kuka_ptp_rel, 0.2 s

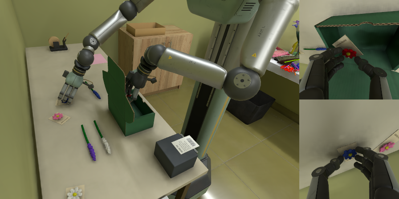R joints 38 31 -62 61 -25 -34 12, 677 -254 24, 52 0 -86, 34 92 21, 27, tips 0 -23 144, 23 24 147, 0 22 146, -23 19 146. L joints 30 21 -67 103 -51 -63 25, 438 -40 113, 36 -24 -90, 18 97 -19, 25, tips 0 22 144, 23 -26 147, 0 -20 145, -23 -20 145. Torso joints 921. Base. Camera 733 581 602, -46 -67 -59, -86 50 10

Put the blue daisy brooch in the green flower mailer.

R: PTP_REL {A1 -0.02, A2 0.02, A3 -0.01, A4 0.08, A5 0.01, A6 -0.05, A7 0.02}
R: GRIP(12.2)
L: PTP_REL {A1 0.16, A2 -1.33, A3 -1.37, A4 -5.84, A5 2.07, A6 2.80, A7 -2.39}
L: GRIP(10.2)
